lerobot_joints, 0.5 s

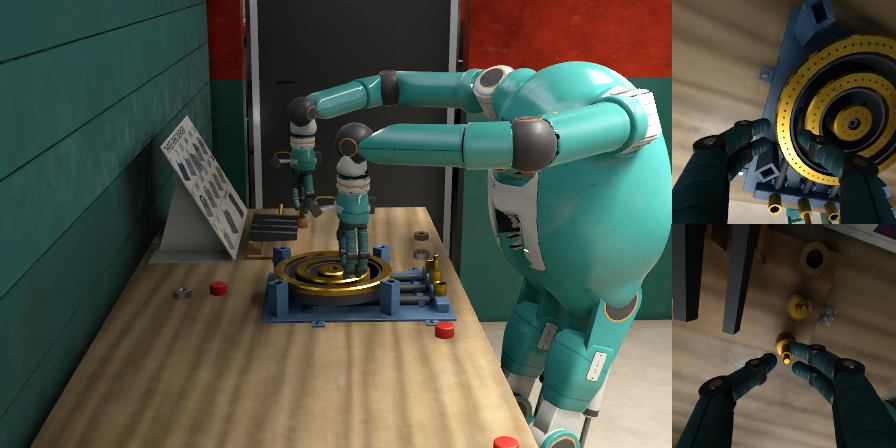R joints 61 78 -55 91 88 -84 117, 469 -410 65, 0 0 -100, 0 -100 0, 15, tips 0 -16 146, 12 15 147, -12 16 146. L joints 89 46 -73 70 -87 84 -52, 571 162 102, 1 -8 -100, -9 -99 8, 29, tips 0 24 146, 12 -23 147, -12 -23 146. Torso joints 481. Base. Camera 1129 1587 628, -34 -90 -28, -94 35 0
{"right_j1.pos": 61.1, "right_j2.pos": 77.5, "right_j3.pos": -54.9, "right_j4.pos": 91.0, "right_j5.pos": 87.7, "right_j6.pos": -84.4, "right_j7.pos": 116.7, "right_grip.pos": 12, "right_thumb_x.pos": 0.0, "right_thumb_y.pos": -16.3, "right_thumb_z.pos": 145.6, "right_index_x.pos": 11.5, "right_index_y.pos": 15.1, "right_index_z.pos": 147.0, "right_middle_x.pos": -11.5, "right_middle_y.pos": 16.0, "right_middle_z.pos": 146.5, "left_j1.pos": 88.6, "left_j2.pos": 45.9, "left_j3.pos": -72.8, "left_j4.pos": 70.5, "left_j5.pos": -86.7, "left_j6.pos": 83.6, "left_j7.pos": -52.4, "left_grip.pos": 23, "left_thumb_x.pos": 0.0, "left_thumb_y.pos": 23.8, "left_thumb_z.pos": 145.5, "left_index_x.pos": 11.5, "left_index_y.pos": -22.6, "left_index_z.pos": 146.8, "left_middle_x.pos": -11.5, "left_middle_y.pos": -22.7, "left_middle_z.pos": 146.4, "t1.pos": 481.4, "forward.pos": 0.0, "left.pos": 0.0, "turn_left.pos": 0.0}

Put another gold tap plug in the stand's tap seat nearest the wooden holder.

{"right_j1.pos": 60.2, "right_j2.pos": 77.0, "right_j3.pos": -55.1, "right_j4.pos": 90.7, "right_j5.pos": 87.0, "right_j6.pos": -83.3, "right_j7.pos": 116.6, "right_grip.pos": 2, "right_thumb_x.pos": 0.0, "right_thumb_y.pos": -11.0, "right_thumb_z.pos": 145.6, "right_index_x.pos": 11.5, "right_index_y.pos": 11.1, "right_index_z.pos": 146.2, "right_middle_x.pos": -11.5, "right_middle_y.pos": 6.6, "right_middle_z.pos": 146.6, "left_j1.pos": 88.6, "left_j2.pos": 45.9, "left_j3.pos": -72.9, "left_j4.pos": 70.4, "left_j5.pos": -86.7, "left_j6.pos": 83.6, "left_j7.pos": -52.4, "left_grip.pos": 23, "left_thumb_x.pos": 0.0, "left_thumb_y.pos": 24.2, "left_thumb_z.pos": 145.6, "left_index_x.pos": 11.5, "left_index_y.pos": -22.7, "left_index_z.pos": 146.8, "left_middle_x.pos": -11.5, "left_middle_y.pos": -22.4, "left_middle_z.pos": 146.4, "t1.pos": 481.4, "forward.pos": 0.0, "left.pos": 0.0, "turn_left.pos": 0.0}
